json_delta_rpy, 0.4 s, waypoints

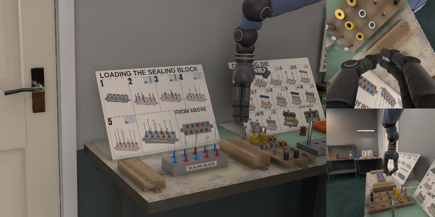R 671 -254 137, -6 9 -99, -24 97 10, 0, tips 0 -7 176, 15 8 178, -15 8 178. Base. Camera 167 1181 559, 47 -84 -26, -87 -50 3

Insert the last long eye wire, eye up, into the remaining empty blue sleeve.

{"arm": {"position": {"x": -0.2, "y": -1.0, "z": 27.2}, "rotation": {"roll": -0.3, "pitch": 0.0, "yaw": -0.5}, "thumb": {"thumb_x": 0.0, "thumb_y": 8.1, "thumb_z": -3.6}, "index": {"index_x": 0.0, "index_y": -6.0, "index_z": -3.0}, "middle": {"middle_x": 0.0, "middle_y": -4.9, "middle_z": -2.9}}, "base": {"forward": 0.0, "left": -0.1, "turn_left": -0.1}}
